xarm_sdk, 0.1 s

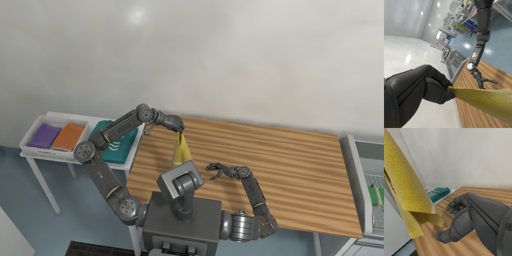R 519 -92 238, -34 79 -51, 90 44 7, 52, tips 12 7 104, 17 72 106, 3 72 105, -10 72 102, -23 75 92. L 501 73 564, 34 -31 -89, 10 95 -30, 1, tips 13 -32 105, 18 -48 106, 3 -43 105, -11 -40 103, -23 -42 92. Base. Camera -511 -95 1651, 69 7 -72, 14 -99 3
right.set_servo_cartesian([518.9, -92.0, 238.3, 171.7, -59.2, 123.1])
right.set_gripper_position(552)
right.move_thumb(12.3, 6.7, 104.5)
right.move_index(17.4, 71.6, 105.5)
right.move_middle(3.1, 71.7, 105.2)
right.move_ring(-10.5, 72.4, 102.4)
right.move_little(-23.1, 74.6, 91.7)
left.set_servo_cartesian([501.4, 72.9, 563.7, -161.5, 20.9, -179.4])
left.set_gripper_position(6)
left.move_thumb(12.6, -32.3, 104.6)
left.move_index(17.7, -47.9, 105.7)
left.move_middle(3.3, -43.1, 104.8)
left.move_ring(-10.9, -39.9, 102.5)
left.move_little(-23.5, -41.7, 91.7)
base.move(0.0, 0.0, 0.0)

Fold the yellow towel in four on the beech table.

right.set_servo_cartesian([506.4, -85.4, 221.7, 173.4, -66.3, 124.6])
right.set_gripper_position(551)
right.move_thumb(12.4, 7.0, 104.5)
right.move_index(17.4, 71.8, 105.5)
right.move_middle(3.1, 71.9, 105.2)
right.move_ring(-10.5, 72.0, 102.4)
left.set_servo_cartesian([494.8, 66.4, 567.0, -162.5, 23.0, -187.5])
left.set_gripper_position(3)
left.move_thumb(12.6, -33.3, 104.2)
left.move_index(17.4, -46.2, 104.6)
left.move_middle(3.3, -43.4, 104.9)
left.move_little(-23.4, -41.7, 91.7)
base.move(0.0, 0.1, 0.0)
